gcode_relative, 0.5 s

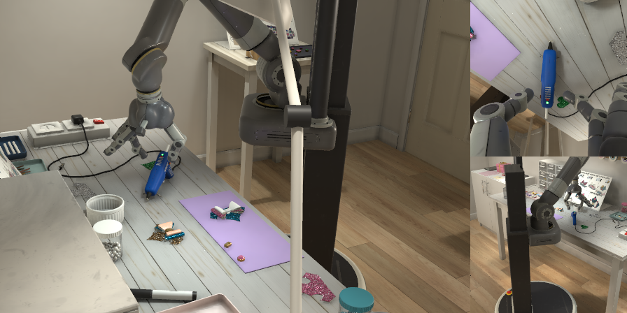R 363 374 856, -4 -27 -96, 99 -16 0, 56, tips 0 -41 176, 30 123 159, 0 38 178, -30 125 157. Base. Camera 74 1805 1478, 5 -92 -39, -100 -8 4

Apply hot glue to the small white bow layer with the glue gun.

G91 G1 X-2.8 Y-12.5 Z-41.5 A-0.1 B0.0 C-0.5 S31.3
M100 (thumb) 0.0 6.1 -0.5
M100 (index) 0.0 -2.2 1.5
M100 (middle) 0.0 -8.6 -1.3
M100 (ring) 0.0 -2.4 2.1
